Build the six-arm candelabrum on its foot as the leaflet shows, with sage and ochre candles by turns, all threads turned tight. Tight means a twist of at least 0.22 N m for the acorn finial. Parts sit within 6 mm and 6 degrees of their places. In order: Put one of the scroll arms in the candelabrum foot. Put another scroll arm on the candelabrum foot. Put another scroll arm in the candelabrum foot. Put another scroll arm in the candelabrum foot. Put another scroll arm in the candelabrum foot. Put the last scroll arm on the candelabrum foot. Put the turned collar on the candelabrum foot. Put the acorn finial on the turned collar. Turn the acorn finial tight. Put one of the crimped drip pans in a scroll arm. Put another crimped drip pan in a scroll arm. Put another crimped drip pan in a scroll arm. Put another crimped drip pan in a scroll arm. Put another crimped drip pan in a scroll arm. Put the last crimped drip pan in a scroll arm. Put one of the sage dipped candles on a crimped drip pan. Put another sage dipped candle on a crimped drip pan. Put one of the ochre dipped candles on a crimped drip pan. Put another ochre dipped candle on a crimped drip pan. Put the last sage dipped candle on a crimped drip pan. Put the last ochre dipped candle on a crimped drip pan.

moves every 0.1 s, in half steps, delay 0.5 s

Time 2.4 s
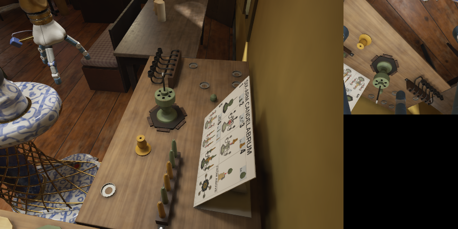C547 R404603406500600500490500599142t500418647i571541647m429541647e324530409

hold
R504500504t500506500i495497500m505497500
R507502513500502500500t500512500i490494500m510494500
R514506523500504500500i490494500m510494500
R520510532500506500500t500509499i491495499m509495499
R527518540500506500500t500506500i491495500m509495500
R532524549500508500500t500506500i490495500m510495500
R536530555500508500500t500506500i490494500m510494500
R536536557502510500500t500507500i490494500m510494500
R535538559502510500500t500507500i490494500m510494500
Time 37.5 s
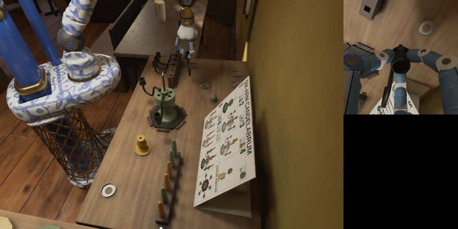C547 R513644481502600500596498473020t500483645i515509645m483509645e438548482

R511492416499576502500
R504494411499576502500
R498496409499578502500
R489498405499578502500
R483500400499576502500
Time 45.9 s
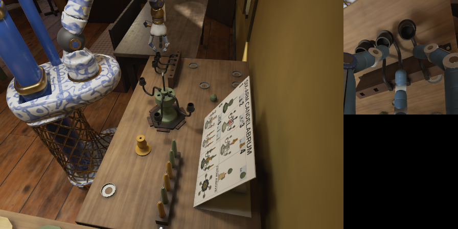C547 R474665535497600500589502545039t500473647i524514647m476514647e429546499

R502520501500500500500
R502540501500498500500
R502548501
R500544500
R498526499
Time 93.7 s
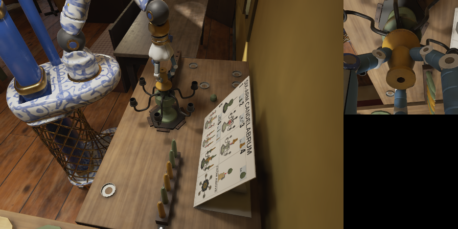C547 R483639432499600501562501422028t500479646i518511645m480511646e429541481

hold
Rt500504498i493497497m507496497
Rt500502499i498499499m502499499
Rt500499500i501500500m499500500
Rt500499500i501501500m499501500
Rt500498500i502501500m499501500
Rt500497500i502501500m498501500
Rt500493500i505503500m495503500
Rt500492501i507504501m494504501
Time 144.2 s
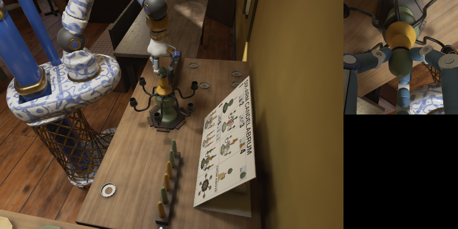C547 R483632432501600501402501482027t500478646i518510645m485515645e432544489

Rt500498500i502501500m497499500
R500500500t500492500i508505500m490502500
Rt500486500i513508500m484504500
Rt500484500i514509500m483505500
Rm488503501
hold
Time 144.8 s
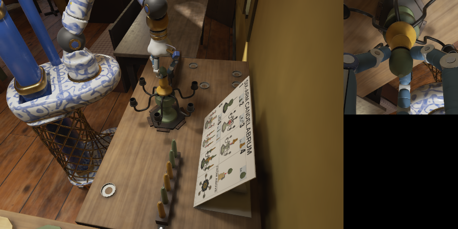C547 R483632432501600501401501484032t500476646i521511646m484518646e432544489

hold
hold
Rm499500500
hold
hold
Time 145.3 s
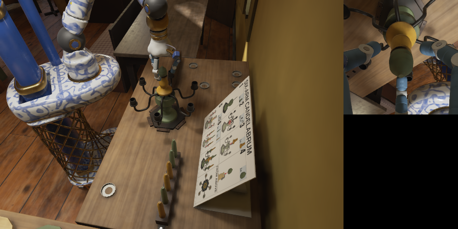C547 R483632432501600501401501484061t500461646i533519646m468521646e432545489

R500490500
R500472500
R502456501
R504446502500498500500
R519458506499492502500
R544482514499482502500
R571514527500472500500
R587538540500462500500e558540506
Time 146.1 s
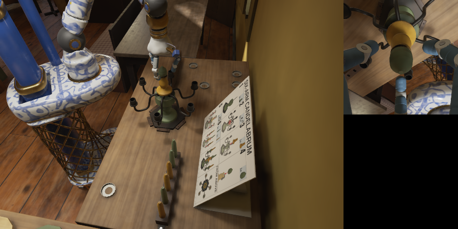C547 R483629432501600501401501484068t500458646i536521646m463521647e431544489

R591554548500456500500e561548510
R589566556501456498500
R584574560502456496500
R575578565501456498500
R567582568501458498500
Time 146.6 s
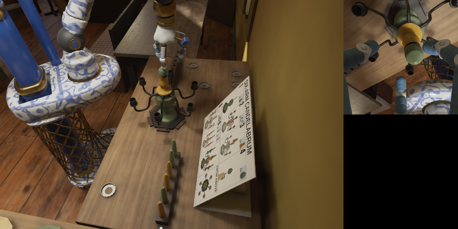C547 R492623435500600500404500472069t500458646i536521646m463521647e433545489

R561584572501458498500
R553586576502460496500
R545590579501460498500
R539592579501462498500
R533592578501464498500
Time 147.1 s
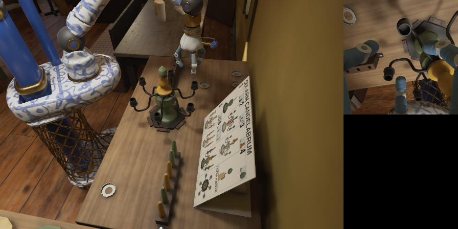C547 R514639449499600500422499437069t500458646i536521646m463521647e448559491

R527592576502468496500
R523588572502472496500
R515576558501476498500
R509556542501482498500
R505534526501490498500
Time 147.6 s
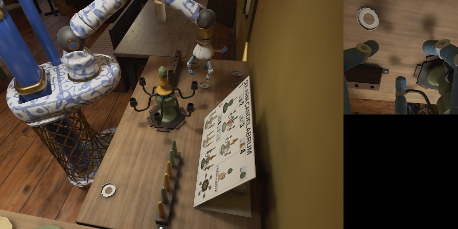C547 R528662468499600499449499414069t500458646i536521646m463521647e457573496

hold
hold
hold
R500500500
R502510501
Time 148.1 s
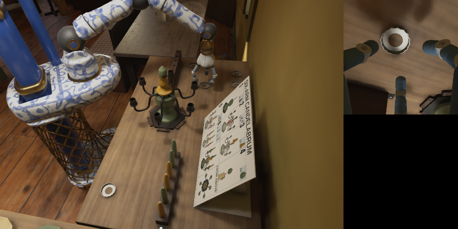C547 R534682484500600499471499404069t500458646i536521646m463521647e462586500

R503528499e507524503
R503542499
R502546501
R500536500
R500518500
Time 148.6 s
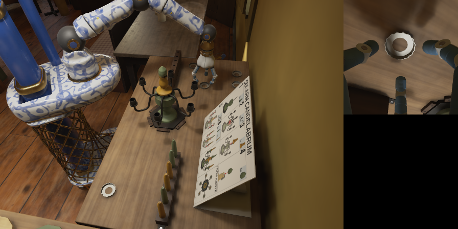C547 R534684486500600500473500404069t500458646i536521646m463521647e462587501

hold
hold
hold
Rt500505500i496498500m505497500
Rt500511500i491495500m509494500
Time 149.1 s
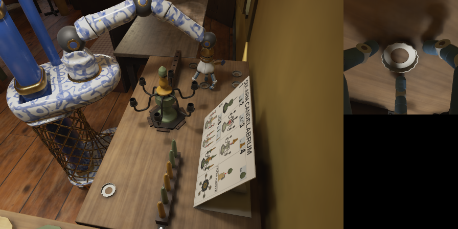C547 R535693486500600500473500404069t500458646i536521646m463521647e464594501

Rt500512500i490494500m510494500
Rt500501500i498499500m502498500
Rt500504499i494496499m507496498
Rt500508497i489494496m512493496
Rt500512497i486492495m515492495
hold
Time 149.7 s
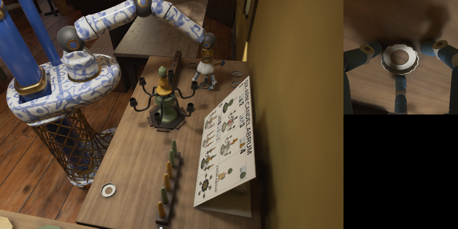C547 R535694486500600500473500404057t500464646i532518646m468519647e464594501

R500490500
R500474500
R493450497
R482428491
R466412484
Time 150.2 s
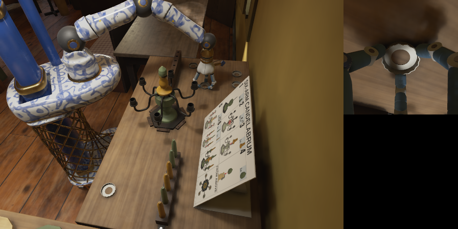C547 R535694486500600500473500404047t500468646i527516645m473516646e464594501

R450406480
R441406476
R434410471
R427414468
R424418465e436424498
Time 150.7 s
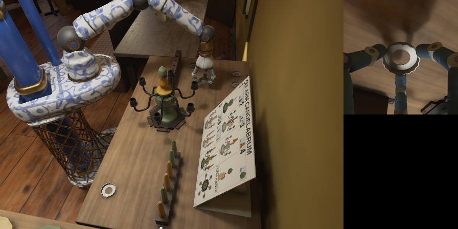C547 R532682484501600500473500404047t500469646i527516645m473516646e461587501

R420424463
R416430463
R411440459
R407450458497500503500
R414474463
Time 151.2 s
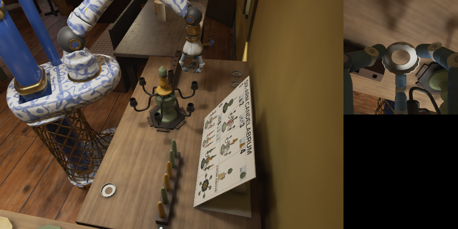C547 R515659477501600500473501404047t500469646i527516645m473516646e447563501

R429504469
R451526478
R475534488
R491528494
R498516499
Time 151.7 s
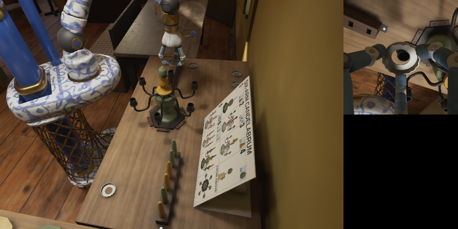C547 R492644468501600500472500404047t500469646i527516645m473516646e428544497

R500506500
hold
hold
R500500500
hold
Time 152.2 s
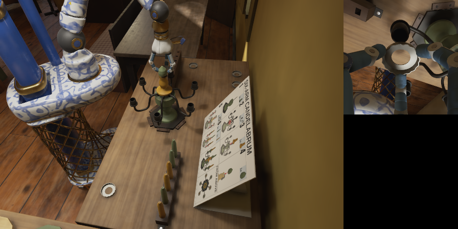C547 R483650464500600499472499404047t500469646i527516645m473516646e423541494

R507502503
R523504507
R535508510
R533510509
R521508506
R509506504
R502510501
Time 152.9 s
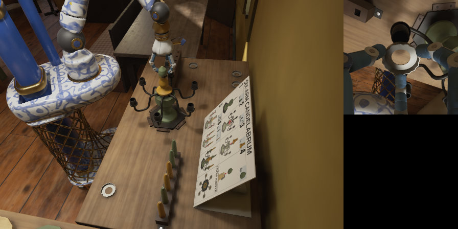C547 R484651464500600499473499404047t500469646i527516645m473516646e424542494

R500514500
R500512500
hold
hold
R498500499
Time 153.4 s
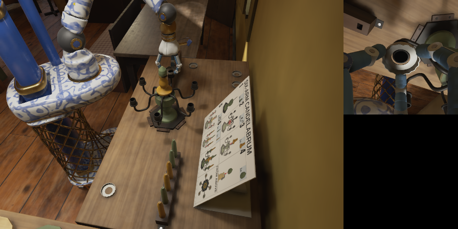C547 R490653466500600499473499404047t500469646i527516645m473516646e430545497

hold
R500504500
R500512500
R500520500
R500522500
R500518500
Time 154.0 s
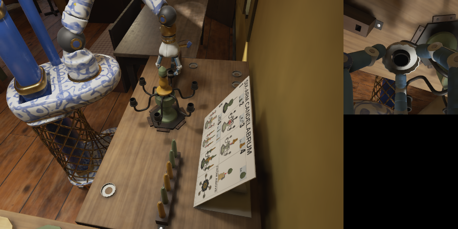C547 R490655466500600499473499404047t500469646i527516645m473516646e431546497

hold
hold
hold
Rt500507498i491495498m509494498
Rt500502499i497498499m503498499
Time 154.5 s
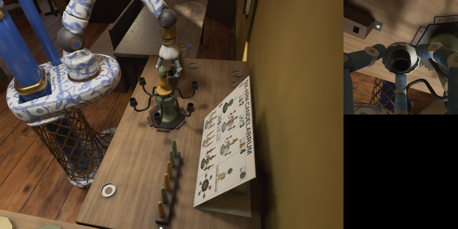C547 R490659466500600499473499404047t500469646i527516645m473516646e433548497

Rt500499500i501500500m499500500
Rt500499500i501501500m499501500
Rt500498500i501501500m499501500
Rt500498500i502501500m498501500
Rt500494500i505503500m495503500
Rt500492500i507504500m493504500
Ri506503501
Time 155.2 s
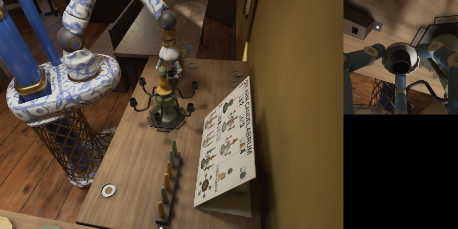C547 R490659466500600499473499404050t500467646i528516646m472516646e433548497

Rm496502501
Ri502501501
hold
hold
hold
R500496500
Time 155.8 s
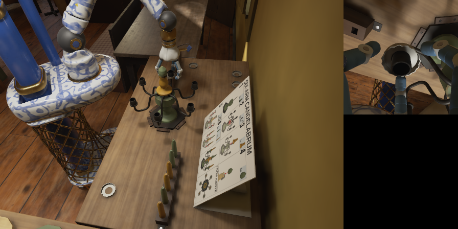C547 R490660466500600499473499404065t500459646i535520646m465520646e433548497

R500482500
R501468503t500500501
R508462518500498500500
R518466540499494502500
R532484569499490502500
R541508590500486500500
R545526601502484501500
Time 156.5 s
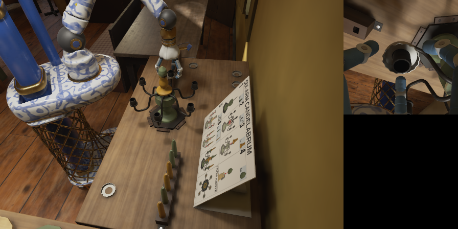C547 R490658466500600499473499404068t500458646i537521647m463521647e432547497

R546536603503484499500
R545546601503486499500
R545550601501486498500
R544554598501486498500e531562545
R542558597503486499500e530566543
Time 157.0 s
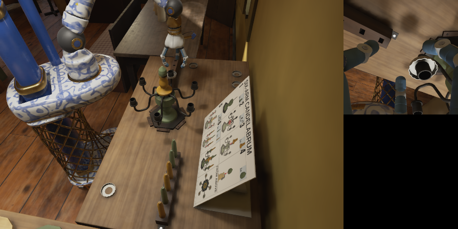C547 R498653482500600499481499402068t500458647i537521647m463521647e431548502

R541560595503486499500
R543562591503486499500
R540562583503486499500
R534558575503488497500
R527546556503492497500
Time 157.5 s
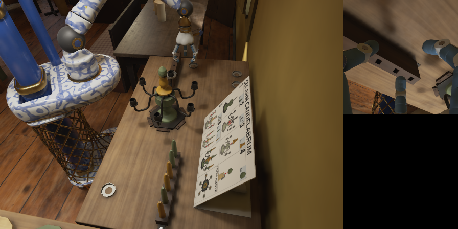C547 R510666508499600499494499400068t500458647i537521647m463521647e439562513

R517532537503496499500
R510518517
R504506506501498498500
hold
R500498500501500498500
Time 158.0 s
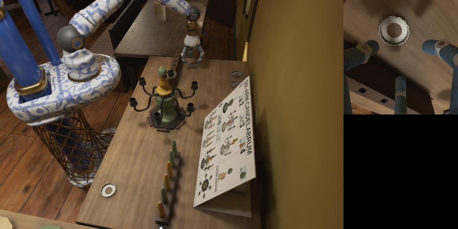C547 R520680528499600499505499400068t500458647i537521647m463521647e447582521

hold
R501502498
R503518499
R504536500
R504546502
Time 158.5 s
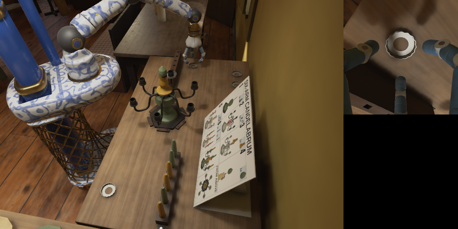C547 R522684533500600500507500400068t500458647i537521647m463521647e450587522

R502544501
R500528500
hold
hold
Rt500503500i498499500m503499500
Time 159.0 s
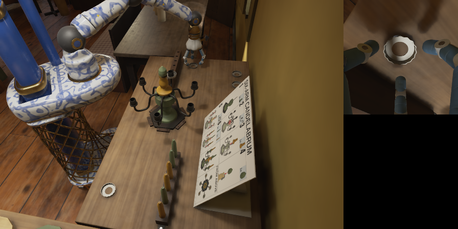C547 R523689533500600500507500400068t500458647i537521647m463521647e451590522

Rt500509500i493496500m508496500
Rt500512500i490494500m511494500
Rt500502500i498499500m502499500
Rt500505498i493496498m507496498
Rt500510497i488494496m512493496
R500498500t500514496i484491495m516490495
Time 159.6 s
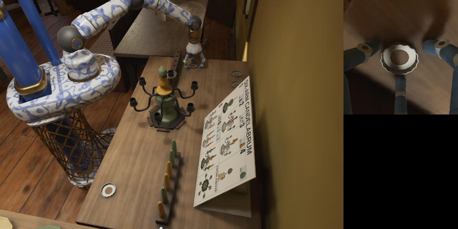C547 R523693533500600500507500400068t500458647i536521647m463521647e452594522

R500482500
R497462497
R487438484m513492495
R474424468
R458418450
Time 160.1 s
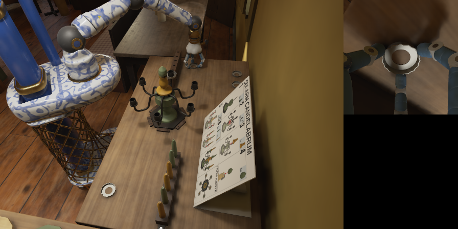C547 R523694533500600500507500400049t500468646i528516646m472516646e452594522

R447422435
R439430428e452412480
R437438422
R434444419
R433448416
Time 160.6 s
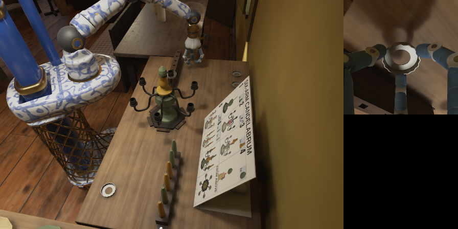C547 R520682530501600500507500400047t500469646i527516646m473516646e448583521

R431452416
R429456415
R430460413
R428462412497500501500
R428464412
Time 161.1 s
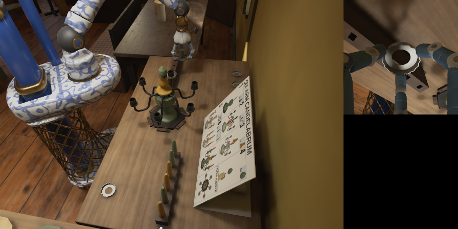C547 R504665512501600501507501400047t500469646i527516646m473516646e435559515

R428466412
R427470410
R427474410497500503500
R427478410
R427482410
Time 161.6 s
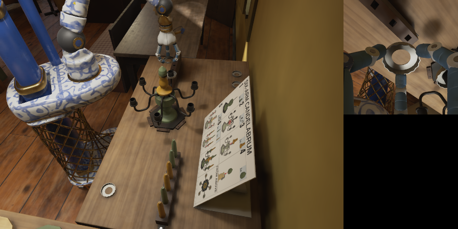C547 R486654490501600501507501400047t500469646i527516646m473516646e421543501

R428492412
R436504420
R455514445
R476520469
R489516485
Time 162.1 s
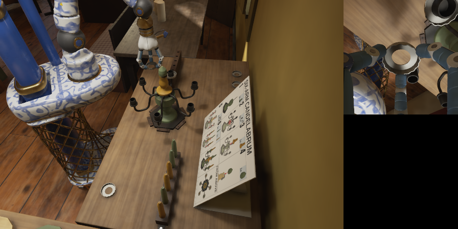C547 R466647468501600500507500400047t500469646i527516646m473516646e405532482

R497508492
hold
R500502500
hold
hold
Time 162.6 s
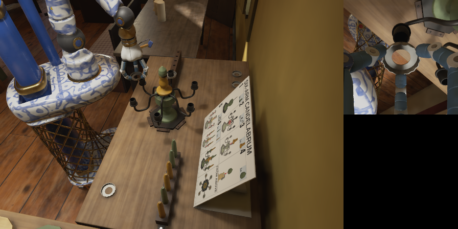C547 R452649451500600500507500400047t500469646i527516646m473516646e396530469

R511504509
R524508521
R527510524499500497500
R520510519e524508531
R511508511
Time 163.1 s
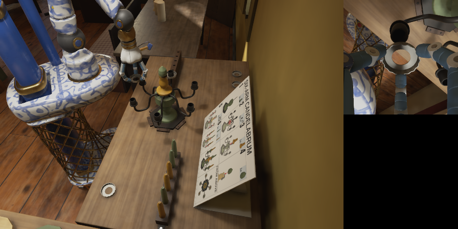C547 R451651450500600500507500400047t500469646i527516646m473516646e398530471

R505510504
R500512500
R498514499
R500510500m514493495
hold
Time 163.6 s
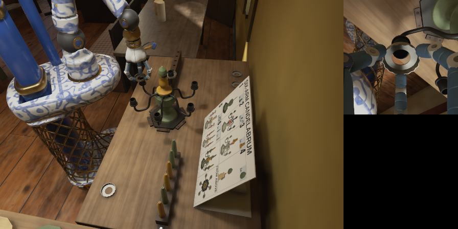C547 R456652454501600499507499400047t500469646i527516646m473516646e404531478

hold
hold
R500508500
R500516500
R500522500
